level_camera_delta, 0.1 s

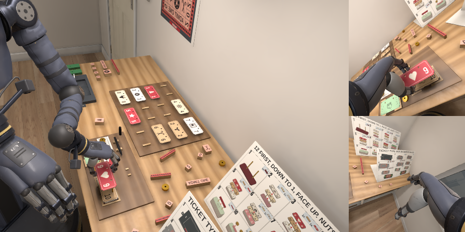R -201 476 313, 0 100 0, 92 0 -39, 96, tips 15 -12 123, 21 106 124, 4 106 125, -13 107 122, -28 104 102. L -172 786 622, 3 100 2, -91 3 -42, 47, tips 15 -14 124, 24 -76 125, 7 -76 125, -10 -42 56, -22 -42 51. Base. Camera 882, 6 64 77, 100 -10 0

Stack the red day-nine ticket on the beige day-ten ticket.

R500499501 L500504501499500500485t501487499i499506500m500506499r500500500l500500500 B500500500
